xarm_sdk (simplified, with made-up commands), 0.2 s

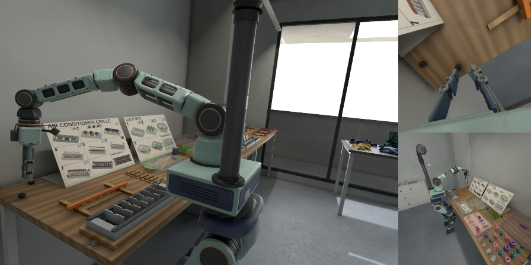R 657 261 863, 2 7 -100, -95 31 0, 34. Base. Camera -252 676 1211, 44 -88 -17, -89 -46 8
arm.set_servo_cartesian([656.7, 261.0, 862.9, 180.0, 4.3, -108.0])
arm.set_gripper_position(208)
base.move(0.0, 0.0, 0.0)

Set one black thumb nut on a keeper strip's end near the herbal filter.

arm.set_servo_cartesian([683.3, 267.1, 833.9, 180.7, 5.2, -114.4])
arm.set_gripper_position(226)
base.move(-0.2, 0.2, 0.0)
